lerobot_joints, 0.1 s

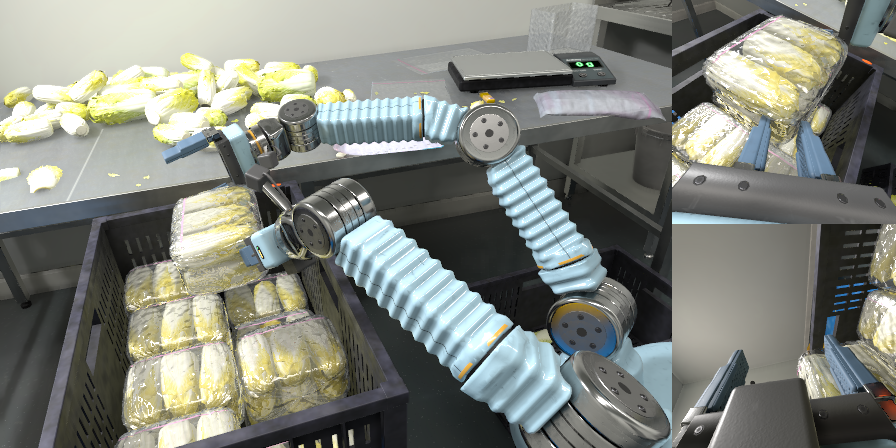R joints 55 19 33 68 43 35 10, 655 -527 924, 97 14 -22, -20 -11 -97, 94. L joints -32 68 64 36 117 -57 -4, 563 -352 869, 34 -74 -58, -91 -42 1, 32. Torso joints 255. Camera 609 286 1284, -21 -83 -52, -95 29 -7
{"right_j1.pos": 55.1, "right_j2.pos": 18.5, "right_j3.pos": 33.4, "right_j4.pos": 68.1, "right_j5.pos": 42.6, "right_j6.pos": 34.6, "right_j7.pos": 9.6, "right_grip.pos": 100, "left_j1.pos": -31.6, "left_j2.pos": 67.9, "left_j3.pos": 64.4, "left_j4.pos": 36.3, "left_j5.pos": 117.4, "left_j6.pos": -56.8, "left_j7.pos": -3.7, "left_grip.pos": 34, "t1.pos": 255.2}

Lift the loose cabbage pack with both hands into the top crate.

{"right_j1.pos": 46.6, "right_j2.pos": 23.8, "right_j3.pos": 30.8, "right_j4.pos": 64.1, "right_j5.pos": 35.9, "right_j6.pos": 32.9, "right_j7.pos": 14.2, "right_grip.pos": 100, "left_j1.pos": -29.5, "left_j2.pos": 69.3, "left_j3.pos": 64.0, "left_j4.pos": 34.0, "left_j5.pos": 117.2, "left_j6.pos": -57.4, "left_j7.pos": -5.9, "left_grip.pos": 34, "t1.pos": 255.4}
